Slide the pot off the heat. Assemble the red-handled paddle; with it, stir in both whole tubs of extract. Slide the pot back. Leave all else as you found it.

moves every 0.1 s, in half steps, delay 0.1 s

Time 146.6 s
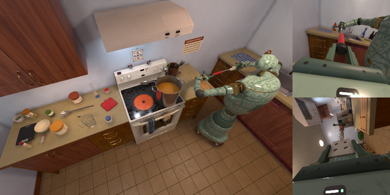C551 R786750579407500464500600500063e886723552 L707751548594500535535500406032e640738459

L491500497
L493500497
hold
hold
L496500498500500500523
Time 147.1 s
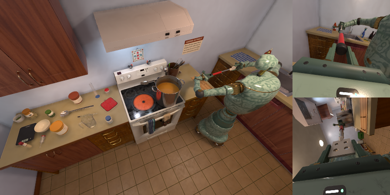C551 R785750579407500464500600500063e886723552 L706751548594500535535500406032e640738458

hold
hold
hold
L502496499498500504500
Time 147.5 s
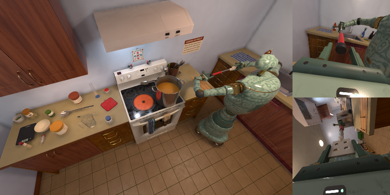C551 R786750579407500464500600500063e886723552 L705751548594500535535500406055e639738458

L503492501495500511500
L508482502493500522500
L514472503487500535500
R499498498503500505500 L521466506484500544500
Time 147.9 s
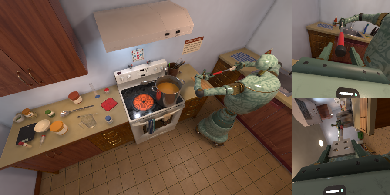C551 R786750579407500464500600500063e886723552 L707747549592518535535500406055e638732459

R499498498513500508500 L524468508482500548500
R502498499529500515500 L534476511479500552500
R502496499548500521500 L544490516480500554500e509440578
R502496499560502525500 L549498520480498554500
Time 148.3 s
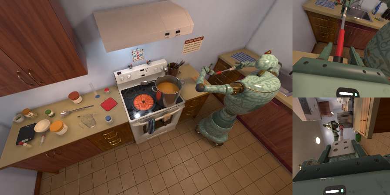C551 R786750579407500464491597523063e886724552 L715742552578556529535500406055e638720471

R500498500566500528500 L552500521480498554500
R500498500568500530500 L554502520481500551500
R500498500568500530500 L553502518481500551500
R502498499569500529500e500498500 L540508514484500542500
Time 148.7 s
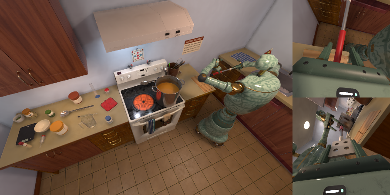C551 R786750579407500464474569568063e886726551 L726743556549585518535500406055e648705495

R501496497569500529500 L524522508492500524500
R498496497569500529500 L511532502498500511500
R498498497564500527500 L502536499
R499496498552500523500 L499532498500500500500
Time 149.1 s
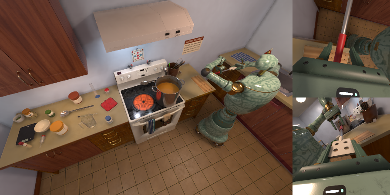C551 R786750579407500464465519592063e887726551 L730750558538591515536500407055e654702502

R502496499534500516500 L502520499
R502498499518500509500 L502510499500500500460
L501504497500500500460
R499496498501500504500 L499500498500500500462
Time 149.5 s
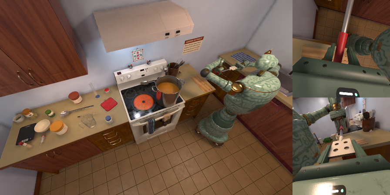C551 R786750579407500463463501593063e887727551 L730753558538591515536500407025e653704502

R500496500499502503500
R500496500
hold
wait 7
R501498502500502500522
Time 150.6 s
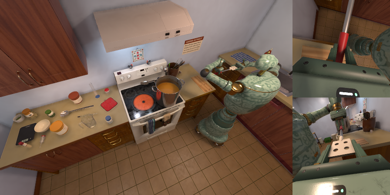C551 R786750579407500463463500593063e887727551 L730753558538591515536500407025e653704502

hold
R500498500501502502500
hold
R504500499
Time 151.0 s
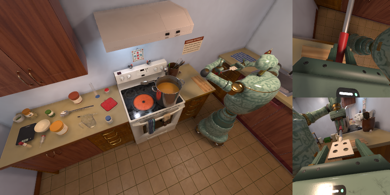C551 R786750579407500464464500593085e887727551 L730753558538592514536500407025e654704502

R517500503
R534500511
R551498519
R558498526497504499500
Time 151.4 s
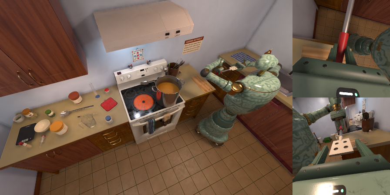C551 R793750582407500464464500593085e889726549 L730753558538592514536500407025e654704502

R554496534491510501500
R540490546485518503500 L493500497502496499500
R520486556479530504500 L481506493502490499500
R507482565473540506500 L462516487499480498500
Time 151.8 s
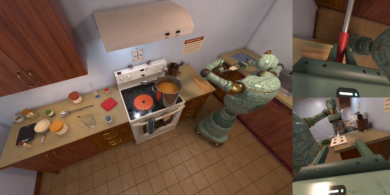C551 R801749591403496475474508596085e891726546 L729753557537592516538500407025e652704501

R502480568468544507500 L440524482499468498500
R500482569466544506500 L424530479500460500500
R500482572466546506500 L414534475500456500500
R500482572467546505500 L413536474500454500500
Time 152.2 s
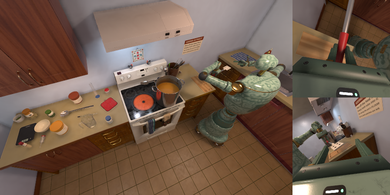C551 R802745606401490508505531595085e893725543 L714759553532592524561500420025e644709487

R501484571467546505500 L412536472498454501500e469518420
R506484570467546508500 L413534474498456501500e476516424
R506484570467546508500 L414534475500456500500e482516426
R505488559470540505500 L425530478500462500500
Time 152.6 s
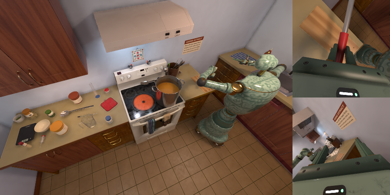C551 R802741622410492543533554577085e893724543 L695768548521592533585499447025e638713470

R503490541476530504500 L442522481500470500500
R501490531482522502500 L457516485500478500500
R502490528485520503500 L461514488500480500500
R500494522485516503500 L465512490501482502500
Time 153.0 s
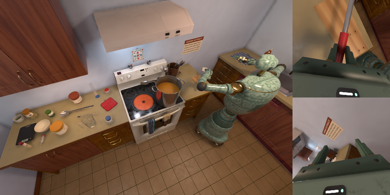C551 R803739632422499562546567558085e893726544 L682773544514592536594499467025e637715461

R499498510491508501500 L481506493501490502500
Re499516498 L496500498e501500494
hold
hold
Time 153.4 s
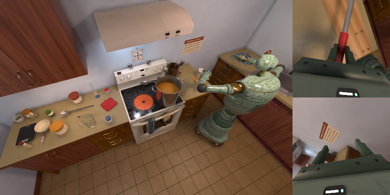C551 R803739634425502567549570552085e892729544 L678775543510592537596500473025e637716459

L500496500502500499500
Re497526495 Le502500496
Re497530492
Re497534492
